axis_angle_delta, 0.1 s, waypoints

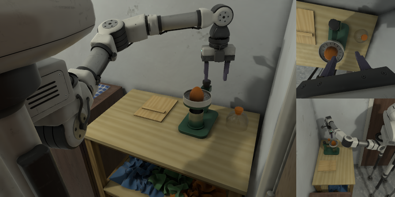R 788 -176 238, 0 -1 -100, 48 -88 1, 58. Base. Camera 43 -417 593, 69 53 -50, 58 -81 -7

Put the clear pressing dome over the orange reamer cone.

position: 3.7 -5.3 -2.7; rotation: 0.35 -0.92 0.16 0.6; gripper: 5.2
base: 0.0 0.0 0.0
